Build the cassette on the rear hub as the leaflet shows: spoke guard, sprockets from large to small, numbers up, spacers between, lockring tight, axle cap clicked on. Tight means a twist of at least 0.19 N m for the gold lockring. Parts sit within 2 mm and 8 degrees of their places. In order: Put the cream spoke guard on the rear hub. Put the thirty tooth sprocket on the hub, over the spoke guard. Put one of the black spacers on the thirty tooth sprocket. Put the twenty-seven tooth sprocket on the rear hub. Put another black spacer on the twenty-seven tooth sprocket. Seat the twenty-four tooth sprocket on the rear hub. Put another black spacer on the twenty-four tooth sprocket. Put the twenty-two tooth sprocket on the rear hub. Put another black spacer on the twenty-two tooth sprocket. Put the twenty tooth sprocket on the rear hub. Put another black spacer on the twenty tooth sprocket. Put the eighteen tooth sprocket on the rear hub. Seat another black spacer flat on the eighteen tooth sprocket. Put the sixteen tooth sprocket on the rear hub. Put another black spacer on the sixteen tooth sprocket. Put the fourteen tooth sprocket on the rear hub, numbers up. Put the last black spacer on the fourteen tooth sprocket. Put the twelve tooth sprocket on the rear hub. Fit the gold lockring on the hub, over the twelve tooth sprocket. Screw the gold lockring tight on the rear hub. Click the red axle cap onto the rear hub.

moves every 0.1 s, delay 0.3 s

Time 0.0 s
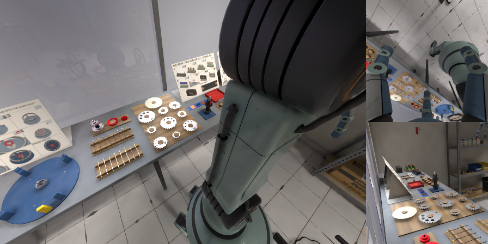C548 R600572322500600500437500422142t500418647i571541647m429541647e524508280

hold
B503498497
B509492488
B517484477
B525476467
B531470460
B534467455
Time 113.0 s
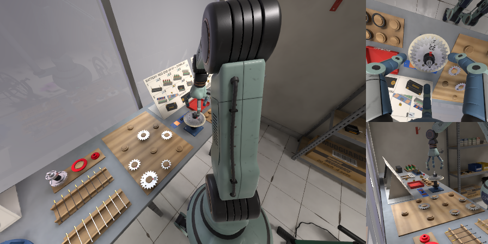C548 R521623389500600500415500448090t500448647i547527647m453527647e522517313

R526500515500518499500t500512487i491494488m510494488
R524501515500518499500t500508495i497498499m503498499
R522502514500518500500t500500502i498499501m502499501
R523503514501518500500t500497502i498499498m501499498
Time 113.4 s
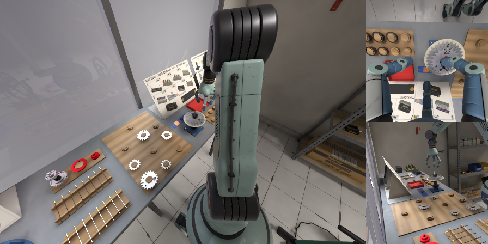C548 R534623397499600500404499474057t500464639i531518638m468518638e527521321

R523504514501517499500t500499498i498499495m502499495
R522505513500517499500t500502495i502501500m498501500
R521507513500518500500t500503498i499500500m501500500
R520509513500518500500t500501498i500500499m500500499
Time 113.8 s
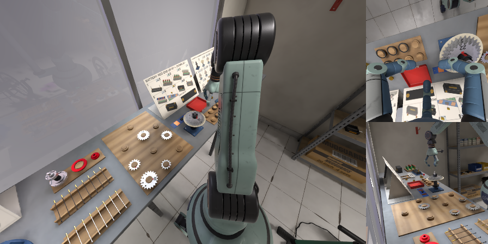C548 R543624402499600500400499498050t500466638i528516637m471516637e530524325

R520512513500518500500t500499501i498499498m503499498
R519515512501517500500t500500501i498499498m503499498
R517520510501517499500t500500499i500500499m500500499
R514524508500518499500t500502497i498499498m502499498
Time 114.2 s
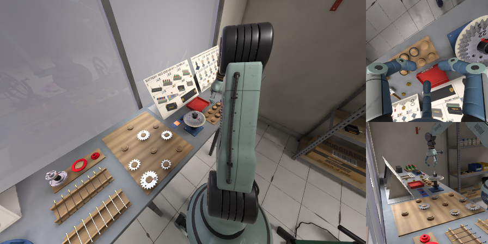C548 R552627408499600499403500524048t500468634i528516635m472516635e535528331

R510528507500518500500t500500499i501500500m499500500
R507532506501516500500t500500499
R506537504500513500500
R506539503500510500500
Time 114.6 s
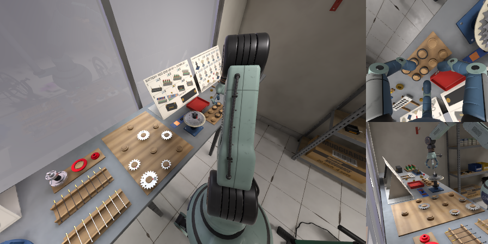C548 R560635413500600499413500549046t500468633i526515632m474515632e539534337

R505533503
R502524501
R500512500
R500504500
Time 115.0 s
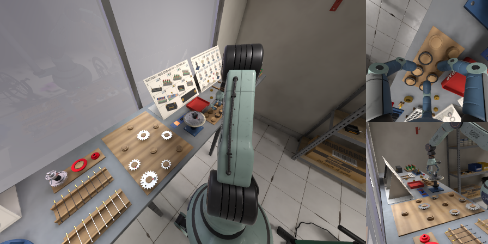C548 R563651415499600499425500566046t500468632i527515633m473515633e542542344

hold
hold
R500505500500501500500
R500510500
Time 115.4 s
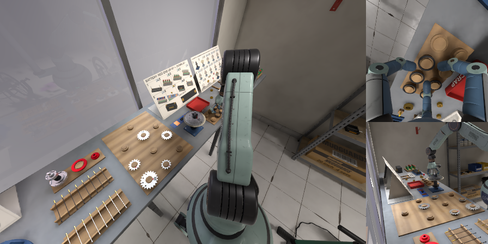C548 R563657415499600500425500567046t500468632i527515633m473515633e543545346

R500513500
R500514500501500499500
R500514500
R500511500
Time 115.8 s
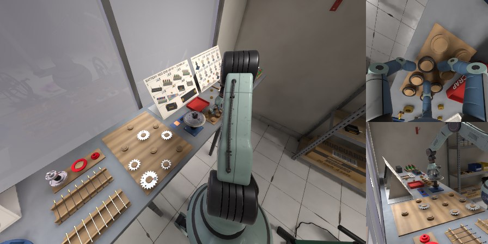C548 R564661415499600500426500567046t500468632i527515633m473515633e543547348

hold
R500501500
hold
hold
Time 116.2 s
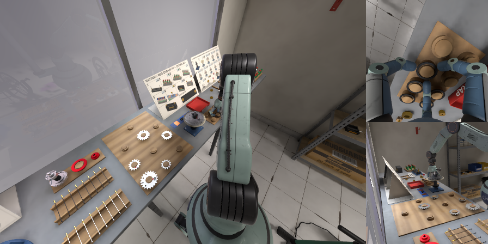C548 R564665415500600500426500567046t500468632i527515633m473515633e543549349

Rt500504500i495498500m505497500
hold
Ri495498500
Rt500506501i495497500m505497500
Rt500502500i498498499m502499499
Rt500503499i497498498m503498498
